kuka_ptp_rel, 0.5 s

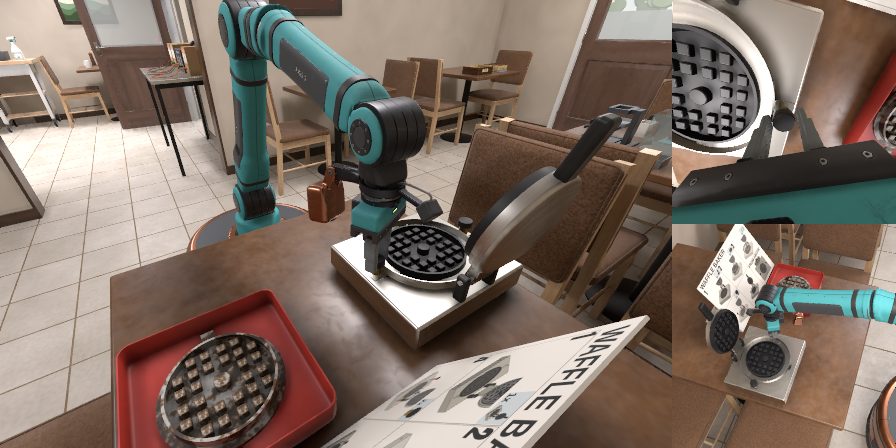R joints -2 16 91 0 73 154, 812 30 852, 0 0 -100, 47 -88 0, 34. Camera 1152 -236 1200, -74 40 -54, 49 87 -2

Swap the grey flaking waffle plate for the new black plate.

PTP_REL {A1 -0.03, A2 -0.10, A3 0.13, A4 0.02, A5 -0.23, A6 -56.96}
GRIP(37.3)
